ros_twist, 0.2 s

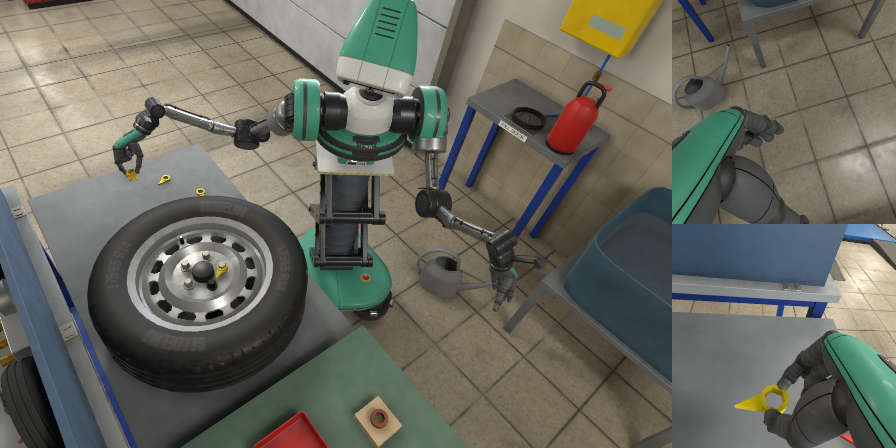R 121 -769 168, 43 6 -90, 15 -99 1, 12, tips 16 27 124, 15 62 125, 7 45 63, -10 42 56, -22 41 51. L 618 372 132, 55 -10 -83, 55 -70 45, 96, tips 15 12 123, 21 -106 124, 4 -106 125, -13 -107 122, -28 -104 102. Base. Camera 1251 -294 1185, -66 14 -74, 8 99 11

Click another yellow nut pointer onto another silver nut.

right_twist: {linear: {x: 0.150, y: 0.104, z: 0.154}, angular: {x: 0.00, y: -0.01, z: 0.13}}
right_gripper: {position: 0.000}
right_thumb: {thumb_x: 0.000, thumb_y: 0.010, thumb_z: -0.007}
right_index: {index_x: 0.000, index_y: -0.010, index_z: -0.008}
right_middle: {middle_x: 0.000, middle_y: 0.000, middle_z: 0.000}
right_ring: {ring_x: 0.000, ring_y: 0.000, ring_z: 0.000}
right_little: {little_x: 0.000, little_y: 0.000, little_z: 0.000}
left_twist: {linear: {x: 0.000, y: 0.000, z: 0.000}, angular: {x: 0.00, y: 0.00, z: 0.00}}
left_gripper: {position: 0.096}
left_thumb: {thumb_x: 0.000, thumb_y: 0.000, thumb_z: 0.000}
left_index: {index_x: 0.000, index_y: 0.000, index_z: 0.000}
left_middle: {middle_x: 0.000, middle_y: 0.000, middle_z: 0.000}
left_ring: {ring_x: 0.000, ring_y: 0.000, ring_z: 0.000}
left_little: {little_x: 0.000, little_y: 0.000, little_z: 0.000}
cmd_vel: {linear: {x: 0.000, y: 0.000}, angular: {z: 0.00}}
